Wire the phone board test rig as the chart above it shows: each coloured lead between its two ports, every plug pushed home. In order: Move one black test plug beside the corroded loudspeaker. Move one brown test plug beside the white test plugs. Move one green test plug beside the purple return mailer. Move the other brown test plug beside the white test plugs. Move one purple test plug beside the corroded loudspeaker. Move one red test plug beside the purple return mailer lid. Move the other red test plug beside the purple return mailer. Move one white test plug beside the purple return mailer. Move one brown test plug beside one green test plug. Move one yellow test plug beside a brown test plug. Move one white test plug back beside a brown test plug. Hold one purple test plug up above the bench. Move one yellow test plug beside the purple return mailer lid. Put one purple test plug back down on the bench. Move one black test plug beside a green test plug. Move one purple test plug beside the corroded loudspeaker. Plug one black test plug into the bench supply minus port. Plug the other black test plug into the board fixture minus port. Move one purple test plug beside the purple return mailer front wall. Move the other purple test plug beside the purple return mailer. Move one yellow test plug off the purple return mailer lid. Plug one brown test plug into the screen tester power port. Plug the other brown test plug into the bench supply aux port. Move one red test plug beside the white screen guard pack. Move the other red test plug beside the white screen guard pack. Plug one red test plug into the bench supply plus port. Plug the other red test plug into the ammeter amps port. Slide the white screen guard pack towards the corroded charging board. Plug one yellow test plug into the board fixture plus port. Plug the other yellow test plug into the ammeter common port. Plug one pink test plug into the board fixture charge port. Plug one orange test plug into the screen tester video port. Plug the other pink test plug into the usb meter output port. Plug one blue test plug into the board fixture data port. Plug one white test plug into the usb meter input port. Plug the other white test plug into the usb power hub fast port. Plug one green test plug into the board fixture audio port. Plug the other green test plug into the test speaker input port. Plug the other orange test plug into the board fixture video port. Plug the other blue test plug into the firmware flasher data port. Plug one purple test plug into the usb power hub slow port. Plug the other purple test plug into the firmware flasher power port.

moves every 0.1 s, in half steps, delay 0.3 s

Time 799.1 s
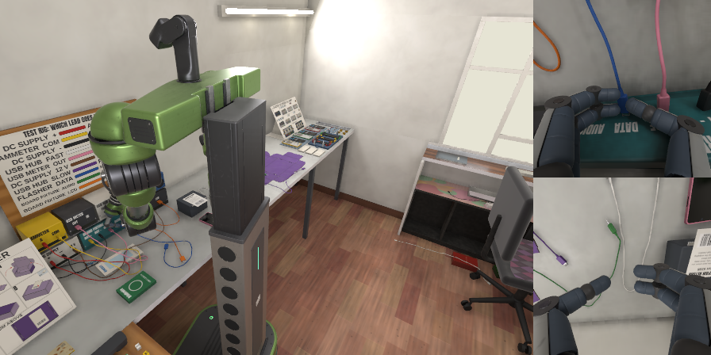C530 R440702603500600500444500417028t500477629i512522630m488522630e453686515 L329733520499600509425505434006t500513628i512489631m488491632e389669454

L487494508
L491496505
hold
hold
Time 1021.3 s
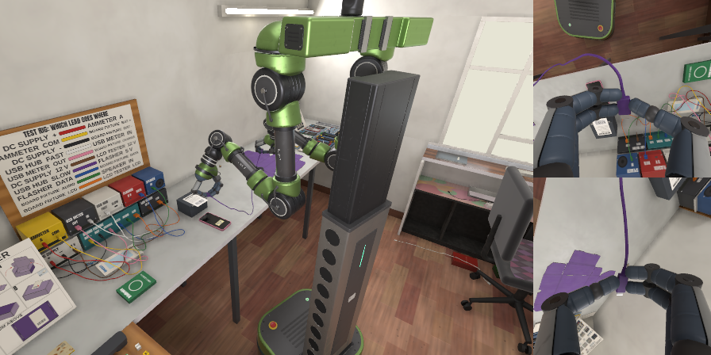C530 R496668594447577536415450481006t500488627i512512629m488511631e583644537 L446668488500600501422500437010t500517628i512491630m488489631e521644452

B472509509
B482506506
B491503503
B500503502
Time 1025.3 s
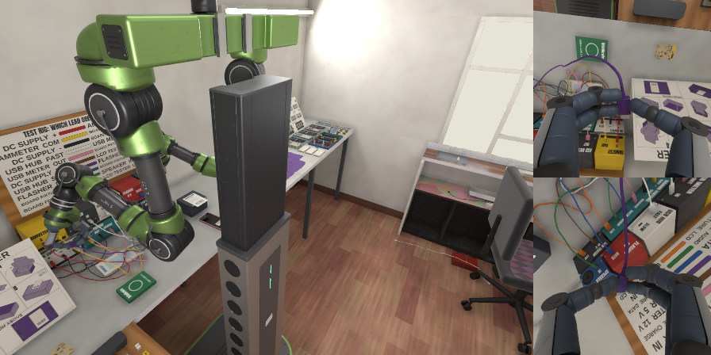C530 R368668535438577519425450456006t500488627i512512629m488511631e470644503 L352668419500600500445500417010t500517628i512491630m488489631e436644403

R504526501e500528500 L504526499e500528500
R504546499e500544500 L504546499e500544500
R502560498e502554500 L502560498e502554500
R502564498e502556500 L502564500e502556498
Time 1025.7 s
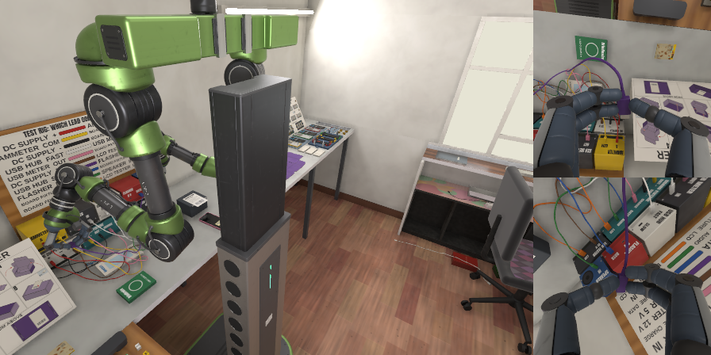C530 R368669535438577519425450456006t500488627i512512629m488511631e470644503 L351669419500600500445500417010t500517628i512491630m488489631e436644403

R502564500e502556500 L502562500e502556498
R502558500e500556500 L502556500e500556500
R502552500e498556500 L502552498e498556502
R502540500e494556501 L502542498e494558503
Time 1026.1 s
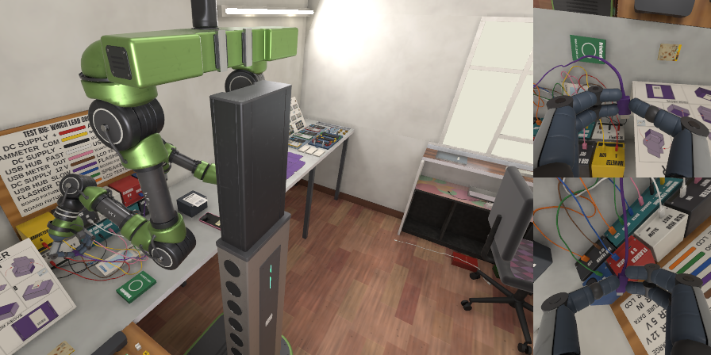C530 R368678535439577519425450456006t500488627i512512629m488511631e470652503 L352678419500600500445500417010t500517628i512491630m488489631e436652403

R502524500
L502510500
hold
R502500498
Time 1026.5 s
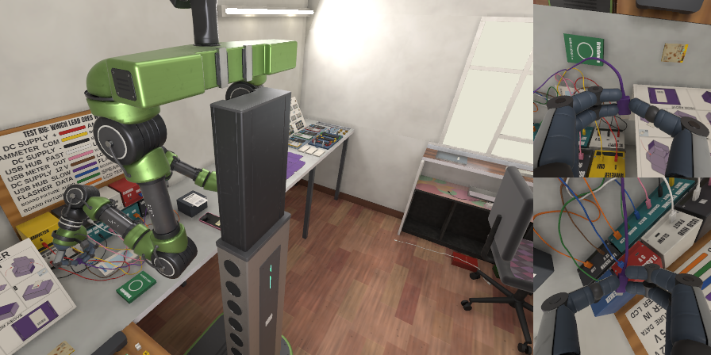C530 R368687535438577519425450456006t500488627i512512629m488511631e470661503 L352687418500600500445500417010t500517628i512491630m488489631e436661403

hold
hold
hold
hold
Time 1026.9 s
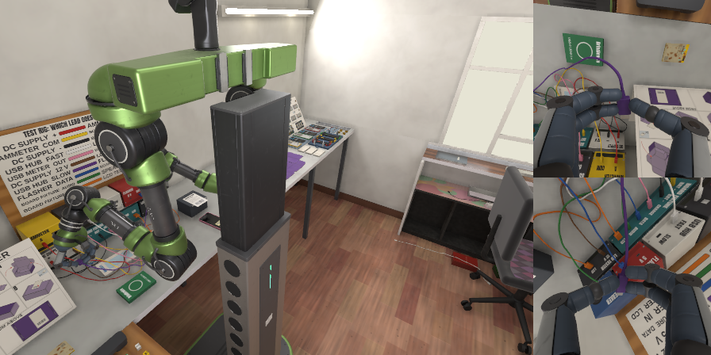C530 R368687535438577519425450456006t500488627i512512629m488511631e470663503 L352687419500600500445500417010t500517628i512491630m488489631e436664403

hold
R498504500499492494500
R490508497498484488500
R480516495497470477500
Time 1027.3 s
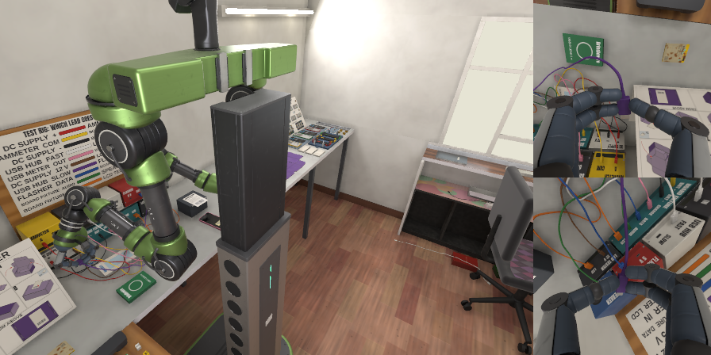C530 R368688535438577519425450456006t500488627i512512629m488511631e470663503 L352687419500600500445500417010t500517628i512491630m488489631e436664403

R471524494496458467500
R461532493495446457500
R453538490496440449500
R449540487499436443500
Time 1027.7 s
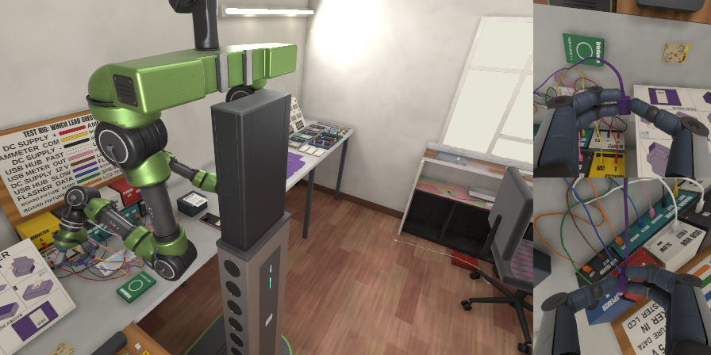C530 R366689535442580513426454451006t500488627i512512629m488511631e466663504 L352687419500600500445500417010t500517628i512491630m488489631e436664403

R447542487503436442500
R444544493507444446500
R444546499508454455500
R446544509508468471500
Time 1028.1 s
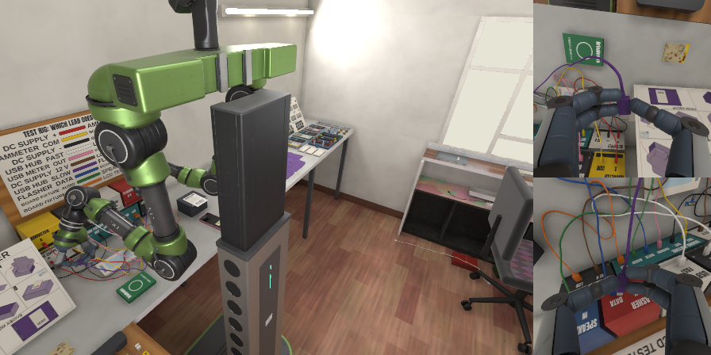C530 R358696533468594495437475427006t500488627i512512629m488511631e451658507 L351687419500600500445500417010t500517628i512491630m488489631e436664403

R451542518504482484500
R461538523t500505498i500496497
R469530524
R480520518
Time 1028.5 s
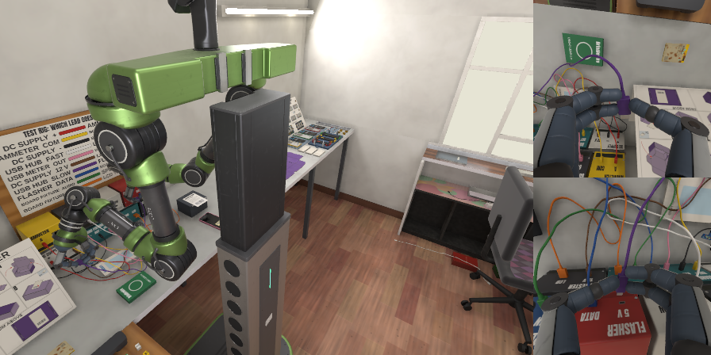C530 R350704533493600494453491412006t500488627i512512629m488511631e433649508 L351687418500600500445500417010t500517628i512491630m488489631e436664403

hold
hold
hold
hold
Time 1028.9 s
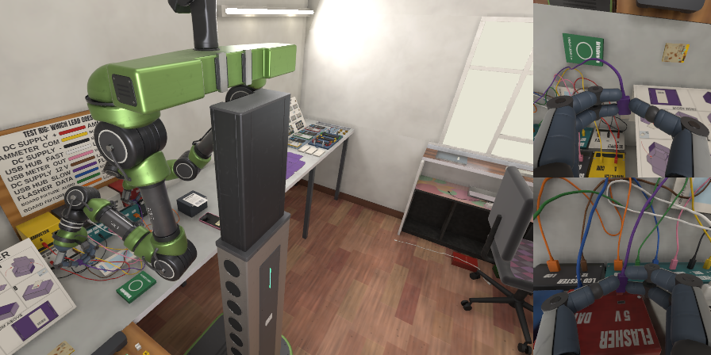C530 R344709536495600494455492411006t500488628i512512629m488511631e425643510 L351687419500600500445500417010t500517628i512491630m488489631e436664403

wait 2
R500496502494492501500
R498492504490486503500
R495492505483480504500
R495492507483480504500
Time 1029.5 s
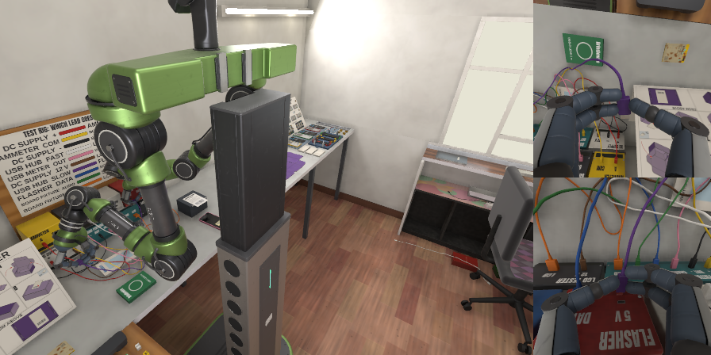C530 R344709536494600494455492411006t500488628i512512629m488511631e424642510 L352687418500600500445500417010t500517628i512491630m488489631e436664403

R495496507486484502500
R495496507
R493498507
R493498507
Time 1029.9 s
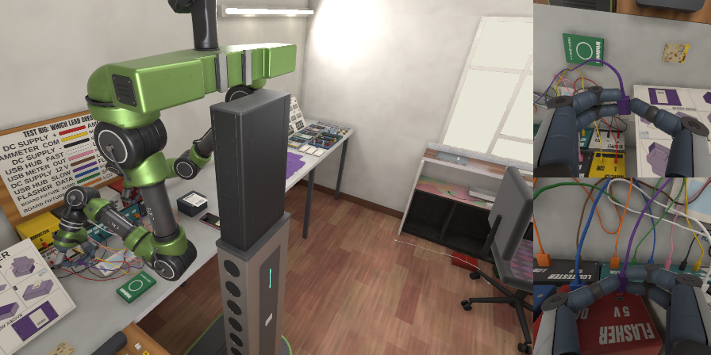C530 R343708537494599485464484408006t500488628i512512629m488511631e425642512 L352687419500600500445500417010t500517628i512491630m488489631e436664403

Ri500498500m500491495
hold
hold
hold
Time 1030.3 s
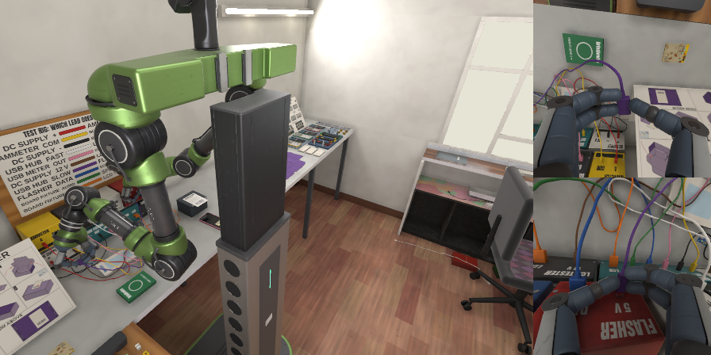C530 R342708538494598482467481408005t500488628i512511628m488511631e423641513 L352687418500600500445500417010t500517628i512491630m488489631e436664403

hold
R498498502t500505498i500497499
hold
hold
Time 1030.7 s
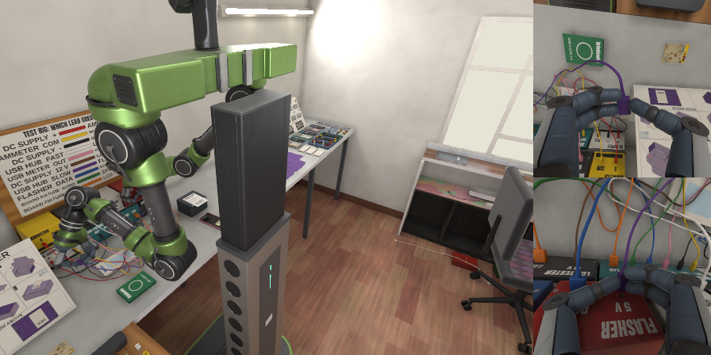C530 R342708538494598482466481408004t500489627i512511629m488510631e423641514 L352687418500600500445500417010t500517628i512491630m488489631e436664403

R498494502489498505500
R500492502481498508500
R499492504481498508500
hold
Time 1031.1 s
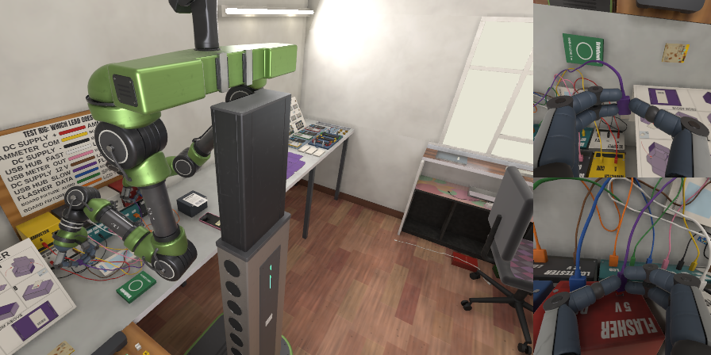C530 R342708538494598482466481408003t500490628i512511629m488510631e423641514 L352687418500600500445500417010t500517628i512491630m488489631e436664403

hold
Rm500490494
hold
R498496504
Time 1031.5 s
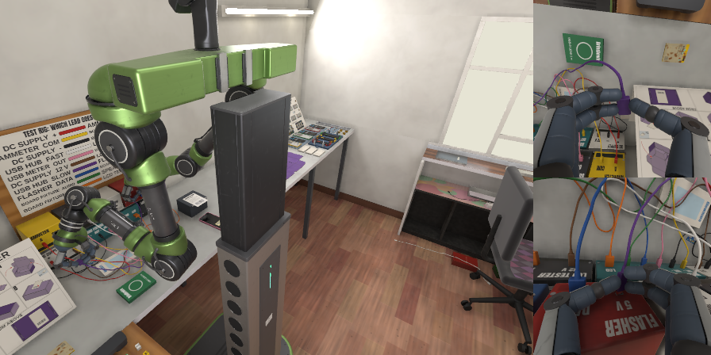C530 R342708538491596474467472410003t500490628i512511629m488510631e425642515 L352687419500600500445500417010t500517628i512491630m488489631e436664403

hold
hold
hold
R498494502506500499500
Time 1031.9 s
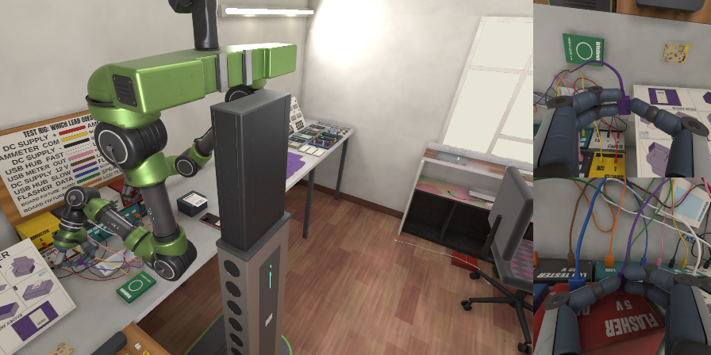C530 R342708538491596474467472410003t500490628i512511629m488510632e425642515 L352687418500600500445500417010t500517628i512491630m488489631e436664403

R500494500511500495500
R500494500513498496500
R498494502
hold
R496494503
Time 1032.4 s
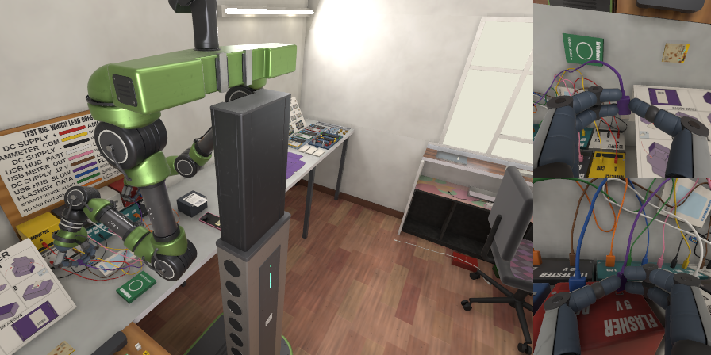C530 R342708538491597476467474409003t500490628i512510629m488510632e424642515 L352687418500600500445500417010t500517628i512491630m488489631e436664403

hold
R498494504t500505497i500498500m500490493
hold
hold
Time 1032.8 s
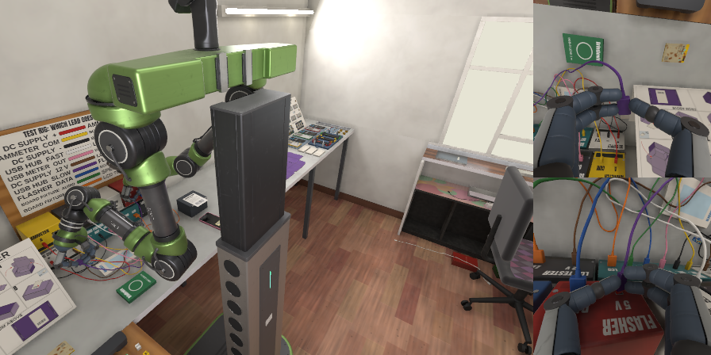C530 R342708538493598479467478408003t500490628i512510629m488510632e424641514 L352687418500600500445500417010t500517628i512491630m488489631e436664403

hold
R500492502496500501500
R500490502494500503500
hold
hold
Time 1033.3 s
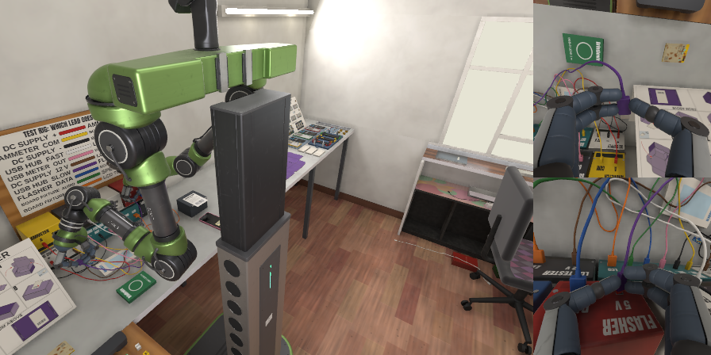C530 R342708538493598479467478408003t500490628i512510629m488510632e424641514 L352687418500600500445500417010t500517628i512491630m488489631e436664403

R498492504498498502500
Rt500506496i500500501
hold
hold
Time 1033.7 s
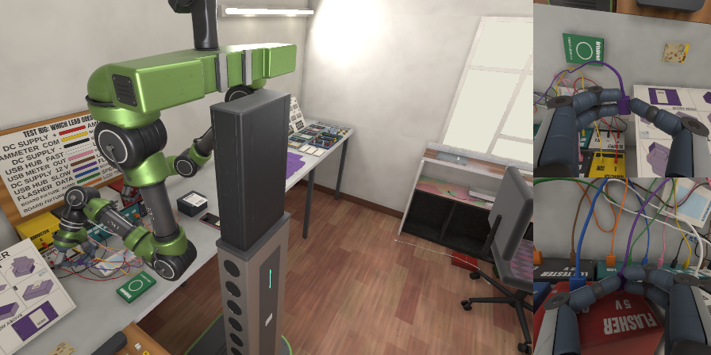C530 R342707538492597476467475409003t500489628i512510629m488510632e424641515 L351687419500600500445500417010t500517628i512491630m488489631e436664403

hold
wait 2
R498496502512498498500
R500496500521498495500
R498496500521498495500
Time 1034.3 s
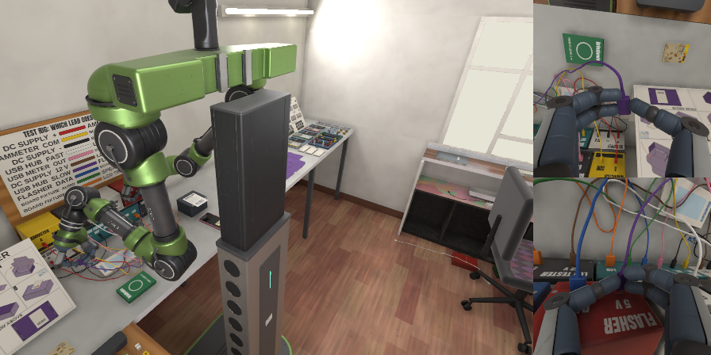C530 R342707538492597476467474409003t500490628i512510629m488510632e424641515 L352687418500600500445500417010t500517628i512491630m488489631e436664403

hold
R498494502506500499500
R498494504i500500501m500490491
R498494504502500500500
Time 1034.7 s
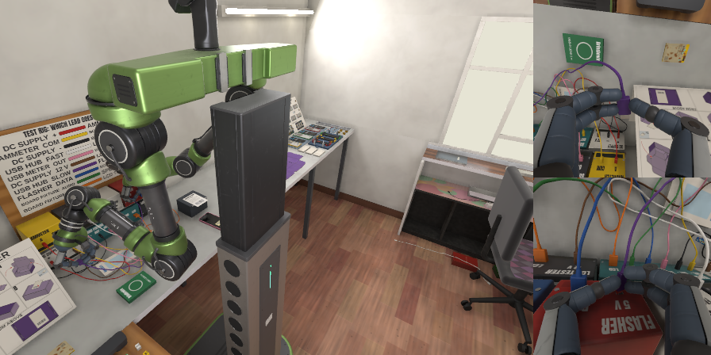C530 R342708538494598483467482407003t500490628i512510629m488510632e423641513 L352687419500600500445500417010t500517628i512491630m488489631e436664403

hold
hold
hold
hold
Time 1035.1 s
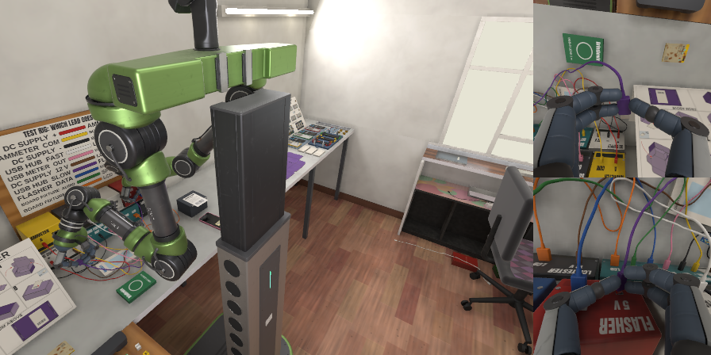C530 R342708538495599485466485407003t500490628i512511629m488510632e423641513 L352687418500600500445500417010t500517628i512491630m488489631e436664403

R500496502494500503500
R500498502487500506500
R500498502487500506500
hold
R498498504
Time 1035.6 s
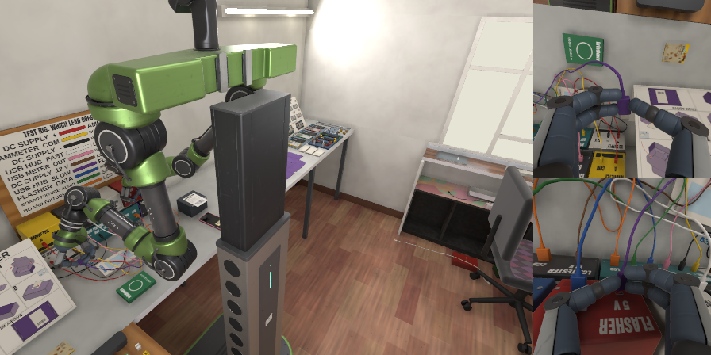C530 R342708538495599484466483407003t500490628i512511629m488510631e423641513 L352687418500600500445500417010t500517628i512491630m488489631e436664403

hold
hold
hold
hold
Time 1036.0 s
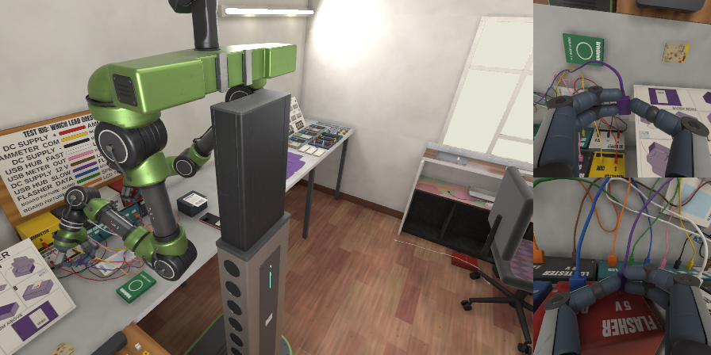C530 R342708538493598480466478408003t500490628i512511630m488510631e424641514 L352687418500600500445500417010t500517628i512491630m488489631e436664403

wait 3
R498496504498498502500
R496496503494498503500
R495494505489498505500
R493494507489498505500
R493494507494498503500
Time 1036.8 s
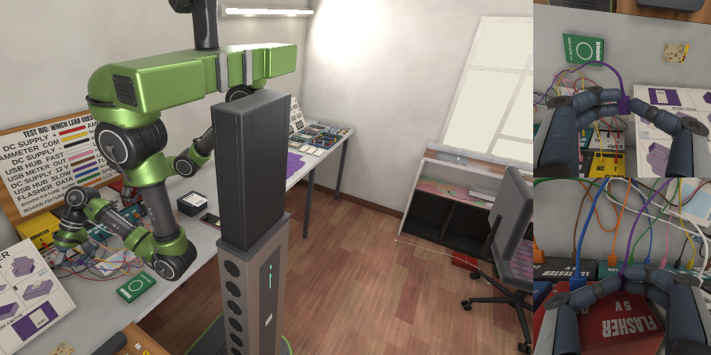C530 R342708538493598479466478408003t500490628i512511630m488510631e424641514 L352687418500600500445500417010t500517628i512491630m488489631e436664403

R491494507506498499500
R489494509515498496500
R487494510
R484492512504498501500
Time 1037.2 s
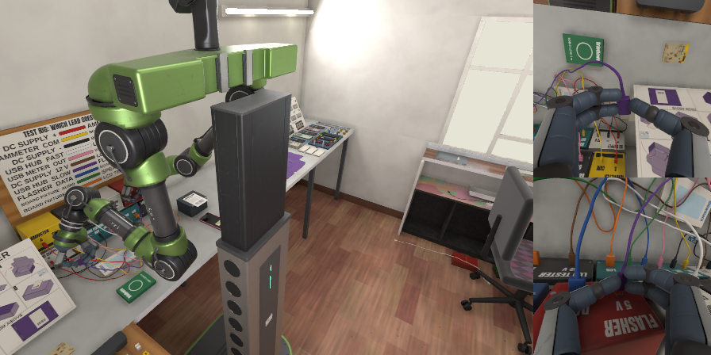C530 R342708538491597475467474409003t500490628i512511630m488510631e424641515 L352687418500600500445500417010t500517628i512491630m488489631e436664403

R482490514i500496497m500491496
R480490516498498502500
R480490516
hold
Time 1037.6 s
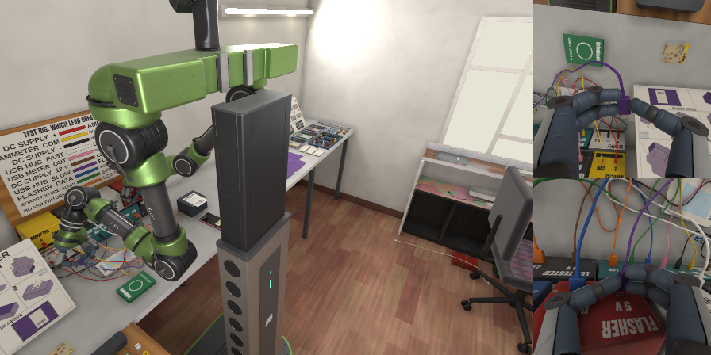C530 R342708538493598480466479408003t500491627i512512630m488511631e423640514 L352687418500600500445500417010t500517628i512491630m488489631e436664403

hold
hold
R487492510
R491494509
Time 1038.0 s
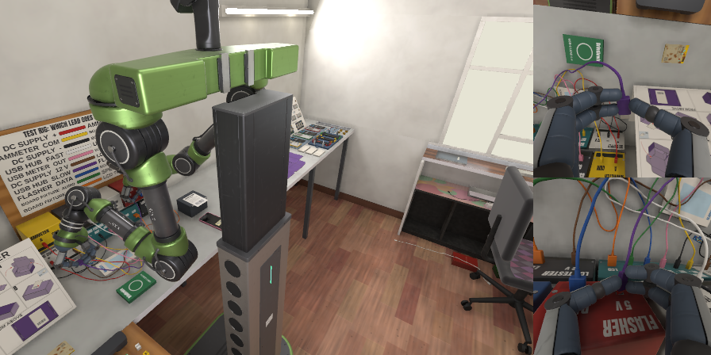C530 R341708538493597479466478409003t500491627i512512630m488511631e422640515 L352687418500600500445500417010t500517628i512491630m488489631e436664403

R491496507
hold
hold
hold
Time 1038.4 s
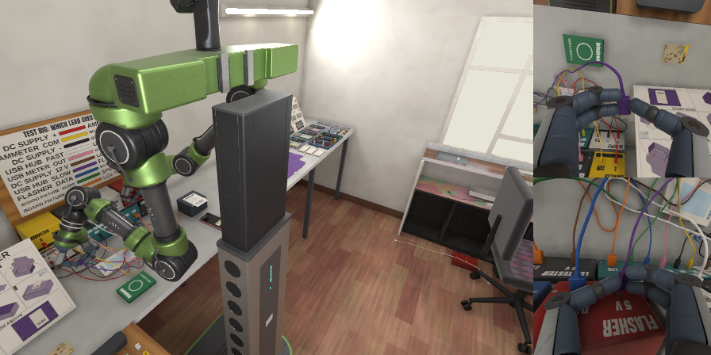C530 R341708538493597479466478409003t500491627i512512630m488511631e423640515 L352687418500600500445500417010t500517628i512491630m488489631e436664403

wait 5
R498494504
R502494500
hold
R500496502
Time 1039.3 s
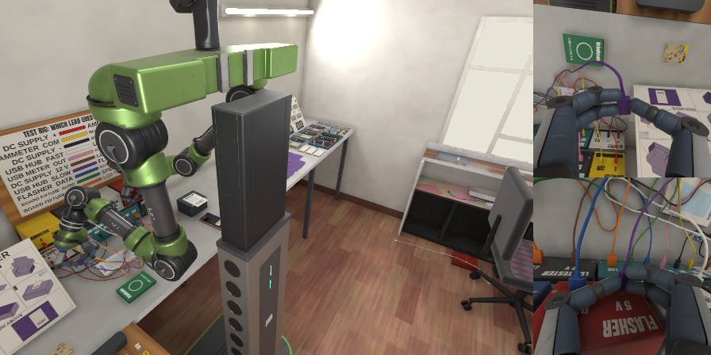C530 R342708538493598479466478409003t500491627i512512630m488511631e423640514 L352687418500600500445500417010t500517628i512491630m488489631e436664403

hold
hold
R496496503
R493496505
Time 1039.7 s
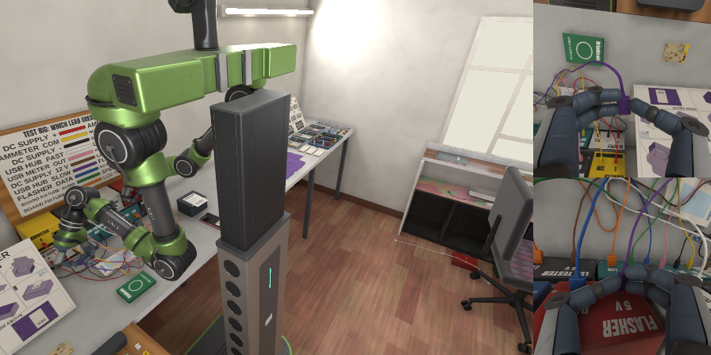C530 R342708538492597479466478409003t500491627i512512630m488511631e424641514 L351687419500600500445500417010t500517628i512491630m488489631e436664403

hold
hold
hold
hold
